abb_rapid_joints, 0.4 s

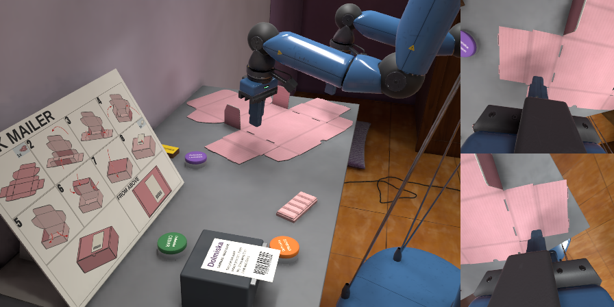R joints -22 0 103 -1 -97 30, 437 -76 80, 12 3 -99, -14 -99 -5, 0. L joints 9 6 98 4 -98 -17, 489 262 81, 10 -6 -99, -15 -99 4, 0. Torso joints 739. Base. Camera -116 1183 575, 53 -71 -47, -80 -60 1
T_ROB_R: MoveAbsJ [-21.8,0.5,103.5,-0.9,-97.1,30.1], vmax, fine, tool0;
T_ROB_R: g_MoveTo 0.0;
T_ROB_L: MoveAbsJ [8.8,5.7,97.5,4.3,-97.9,-16.6], vmax, fine, tool0;
T_ROB_L: g_MoveTo 0.0;
Set_torso [739.0];
Set_base [0.0,0.0,0.0];

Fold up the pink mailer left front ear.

T_ROB_R: MoveAbsJ [-24.8,-7.6,108.0,-1.7,-97.2,33.4], vmax, fine, tool0;
T_ROB_L: MoveAbsJ [13.0,-1.6,102.1,1.6,-97.3,-21.1], vmax, fine, tool0;
Set_base [0.1,0.0,0.0];
